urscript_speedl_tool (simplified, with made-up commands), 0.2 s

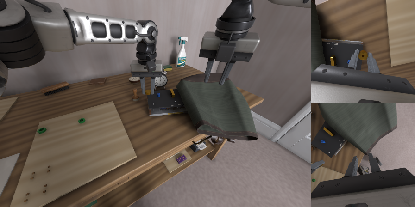R 180 149 314, 9 98 16, 90 -2 -43, 32. L -31 244 400, 0 100 0, -100 0 1, 26. Base. Head 0 38. Camera 1179, 0 61 79, 100 0 0

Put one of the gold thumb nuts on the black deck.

right: speedl(in_tool([-0.096, 0.056, -0.054, 0.05, -0.20, -0.11]), a=5)
right: rq_move(177)
left: speedl(in_tool([-0.066, -0.053, 0.062, 0.00, -0.01, -1.20]), a=5)
left: rq_move(255)
set_base([0.000, 0.000, 0.00])
set_head([0.00, 0.00])
